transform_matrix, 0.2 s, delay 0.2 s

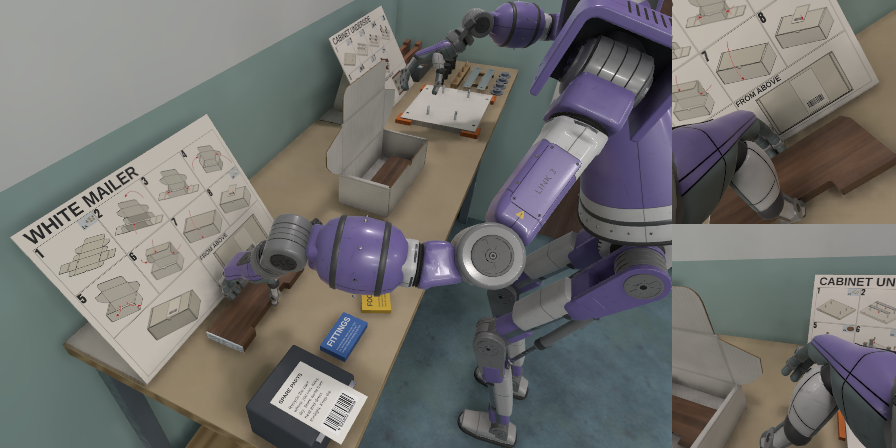R 448 -243 971, 0 57 -82, 100 -1 0, 73, tips 15 3 124, 21 91 125, 4 91 125, -13 91 122. L 527 486 817, 0 -7 -100, -100 0 0, 59, tips 15 -9 125, 21 -83 125, 4 -83 125, -13 -83 122. Base. Camera 139 931 1455, 34 -70 -63, -90 -43 -1
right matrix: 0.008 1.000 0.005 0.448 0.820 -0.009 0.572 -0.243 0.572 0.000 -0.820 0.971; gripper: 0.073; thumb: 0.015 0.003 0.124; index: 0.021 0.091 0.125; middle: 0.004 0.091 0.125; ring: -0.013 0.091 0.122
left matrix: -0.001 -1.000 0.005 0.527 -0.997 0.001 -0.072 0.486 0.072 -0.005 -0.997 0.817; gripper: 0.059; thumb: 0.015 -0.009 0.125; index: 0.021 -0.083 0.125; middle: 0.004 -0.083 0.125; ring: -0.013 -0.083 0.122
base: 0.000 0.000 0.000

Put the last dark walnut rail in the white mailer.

right matrix: 0.008 1.000 0.005 0.448 0.820 -0.009 0.572 -0.243 0.572 -0.001 -0.820 0.971
left matrix: -0.001 -1.000 0.003 0.526 -0.997 0.001 -0.072 0.485 0.072 -0.003 -0.997 0.836; gripper: 0.044; thumb: 0.016 -0.036 0.120; index: 0.021 -0.067 0.123; middle: 0.004 -0.075 0.124; ring: -0.012 -0.078 0.121
